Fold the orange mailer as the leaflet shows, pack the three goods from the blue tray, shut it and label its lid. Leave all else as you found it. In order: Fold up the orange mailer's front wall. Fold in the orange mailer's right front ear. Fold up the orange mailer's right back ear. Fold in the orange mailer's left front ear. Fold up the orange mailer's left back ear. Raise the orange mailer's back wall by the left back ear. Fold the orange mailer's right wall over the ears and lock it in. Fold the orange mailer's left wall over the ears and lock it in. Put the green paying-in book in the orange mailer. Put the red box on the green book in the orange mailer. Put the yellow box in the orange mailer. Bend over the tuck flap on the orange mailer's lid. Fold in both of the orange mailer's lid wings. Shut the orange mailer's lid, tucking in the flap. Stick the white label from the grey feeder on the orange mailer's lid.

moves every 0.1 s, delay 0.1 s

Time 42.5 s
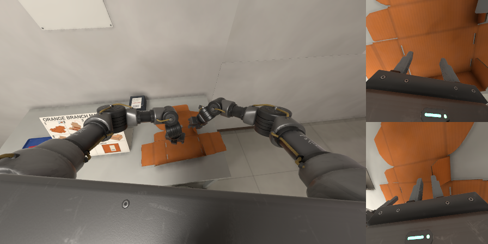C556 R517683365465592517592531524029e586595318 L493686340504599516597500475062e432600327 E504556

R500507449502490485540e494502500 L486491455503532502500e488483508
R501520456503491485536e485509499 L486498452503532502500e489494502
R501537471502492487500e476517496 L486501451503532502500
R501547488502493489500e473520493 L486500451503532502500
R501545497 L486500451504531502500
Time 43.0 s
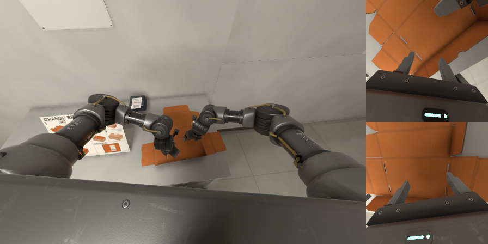C556 R517687344486597518592506540094e583596318 L487680319510598519569507428062e426594330 E504556

R501534500 L486501451504531501500
R501523500500500500500 L486504449503528501500
R501517499 L487509450502523501500e497526482
R500514500 L492528462501513501500
R500513500 L495547477
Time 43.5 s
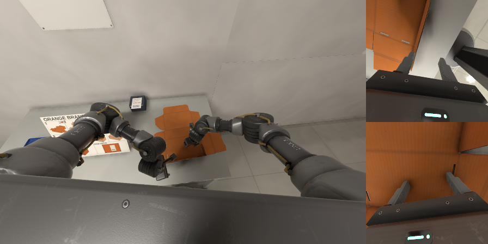C556 R518704343491598519590500543094e576604315 L480681294518597518525513404062e424602325 E504556

R500513500 L495549493
L496540502500500500500e474513479
L500521506e490504493
L502508505e496500499
L501501503e498499501
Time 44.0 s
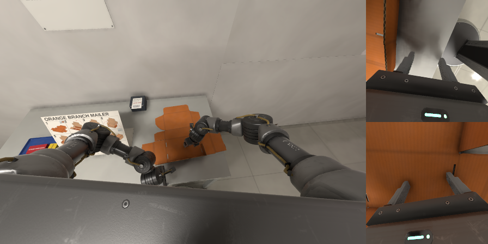C556 R518704344491598519590500543093e576604315 L478701288517597518520514403062e412615313 E504556

hold
hold
L482501507
L466501512
L464500520
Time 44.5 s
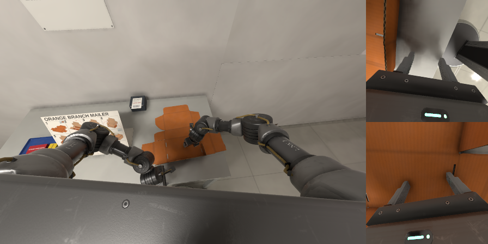C556 R518704345491598519590500543093e575604316 L476701289517597518521514403062e408613313 E504556

L474500525e474479504
L485500528e487483507
L493500528e494487507
L500499528e501489509
L505499527499500500500e507491511
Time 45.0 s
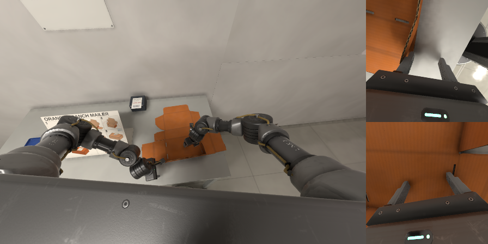C556 R518704345491598519590500543093e575604316 L464700300518597518521514403061e396604314 E504556

L511496524498500499500e512491514
L516493520497500499500e516492515
L521490516496501500500
L523491513496501500500
L523492510497501500500
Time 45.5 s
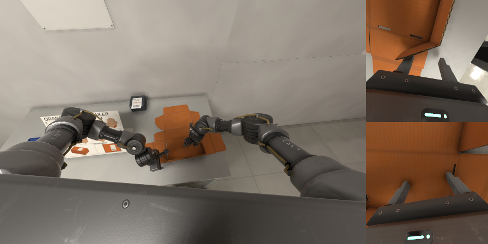C556 R518704345491598519590500543093e576604316 L470697310519597514520510403062e403599321 E504556

L523494509498500499491
L523497510
L521500511499500500479
L520501510
L518501508500500500467
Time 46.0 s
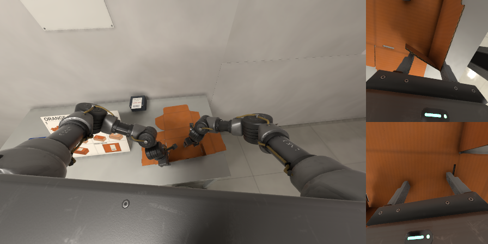C556 R518704345491598519590500543093e576604316 L481695314519598511520507402061e414599326 E504556

L515501505
L513500503500500500481e514499504
L512501500
L510501500
L507501499
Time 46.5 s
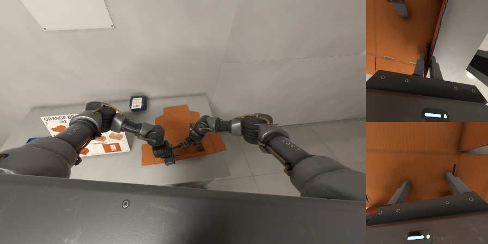C556 R518704345491598519590500543093e576604316 L489695315519598511520507402014e422600327 E504556

L504501500
L502501500
hold
hold
L500501502499500500493
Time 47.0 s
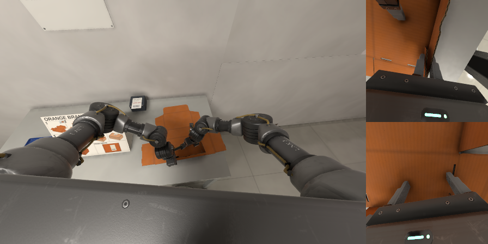C556 R518704345491598519590500543093e575604316 L491695314519598511520508402014e424600327 E504556

L500501502499500500493
L500501502500500500493
L500501502500500500494
L500501500499501500495
L500501500499501499495
L500501500499501499495
